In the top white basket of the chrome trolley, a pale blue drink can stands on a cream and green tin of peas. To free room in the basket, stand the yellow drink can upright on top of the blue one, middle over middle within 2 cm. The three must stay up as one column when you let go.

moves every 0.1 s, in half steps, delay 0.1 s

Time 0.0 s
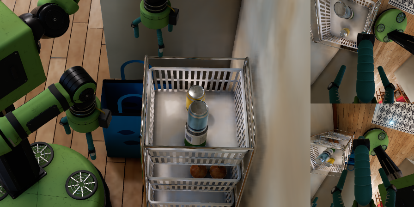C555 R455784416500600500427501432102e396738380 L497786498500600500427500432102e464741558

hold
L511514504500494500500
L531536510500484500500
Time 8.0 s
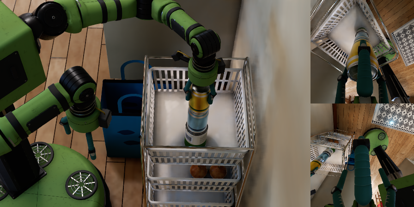C555 R455784416500600500427501432102e396738380 L530820475500600500479500402065e491779531

hold
hold
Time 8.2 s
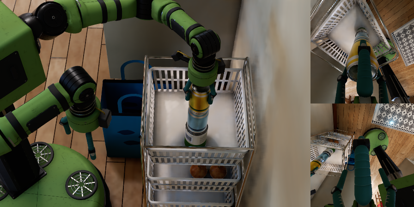C555 R455784416500600500427501432102e396738380 L530821475500600500479500402072e491779531

hold
hold
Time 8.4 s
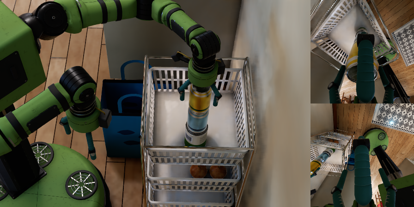C555 R455784416500600500427500432102e396738380 L530821475500600501479501402102e491780530

hold
L500484498
L500458498
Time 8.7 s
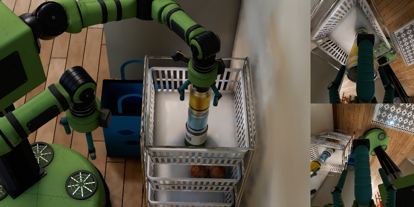C555 R455784416500600500427501432102e396738380 L530821475500600501479501402102e491780530

L500422498e508480488
L500396500e513460483
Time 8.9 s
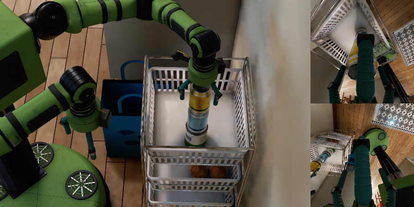C555 R455784416500600500427500432102e396738380 L530818475500600501479501402102e491779530

L500388500e515446481
L500396500e512436488
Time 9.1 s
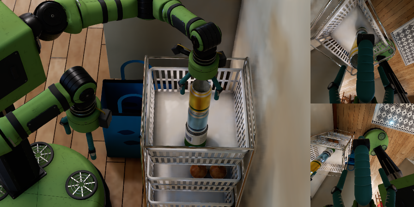C555 R455784416500600500427500432102e396738380 L530810475500600500479500402102e492777528

L500424500e507444495
L500458502
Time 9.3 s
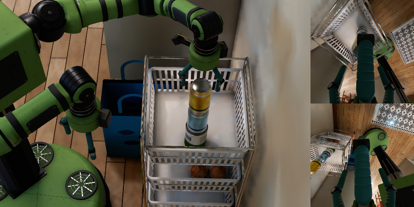C555 R455784416500600500427500432102e396738380 L530800475500600500479501402102e493771527

hold
hold
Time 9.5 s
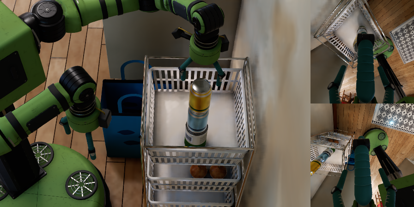C555 R455784416500600500427500432102e396738380 L530795475500600501479501402102e494767527

hold
hold
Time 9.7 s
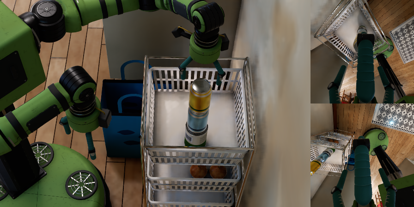C555 R455784416500600500427500432102e396738380 L530795475500600501479501402102e494767527

hold
hold
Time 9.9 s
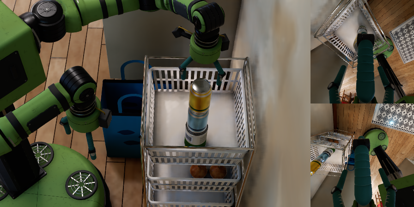C555 R455784416500600500427500432102e396738380 L530795475500600501479501402102e494767527

hold
hold
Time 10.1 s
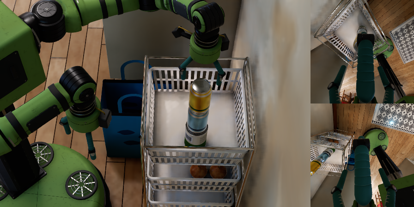C555 R455784416500600500427501432102e396738380 L530795475500600501479501402102e494767527

hold
hold
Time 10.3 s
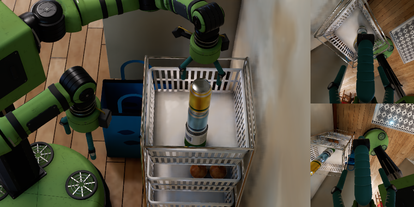C555 R455784416500600500427500432102e396738380 L530795475500600501479501402102e494767527

hold
hold
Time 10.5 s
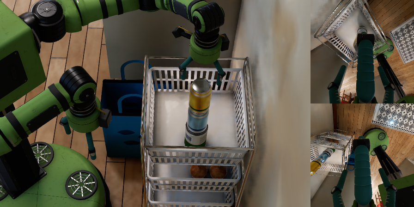C555 R455784416500600500427500432102e396738380 L530795475500600501479501402102e494767527

done
